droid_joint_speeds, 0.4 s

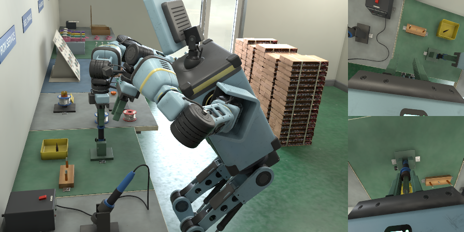R joints 145 4 -101 80 -67 84 67, 507 44 152, 1 0 -100, -11 99 0, 24. L joints 139 55 -70 120 -84 105 65, 467 255 264, 36 0 -93, 1 -100 0, 38. Torso joints 324. Base. Camera 567 1409 728, -23 -90 -37, -97 23 6

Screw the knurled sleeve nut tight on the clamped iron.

[0.04, -0.01, -0.05, 0.00, 0.05, -0.03, 0.58, 1.00, 0.00, 0.00, 0.00, 0.00, 0.00, 0.00, 0.00, 0.65, 0.000, 0.000, 0.000, 0.000]
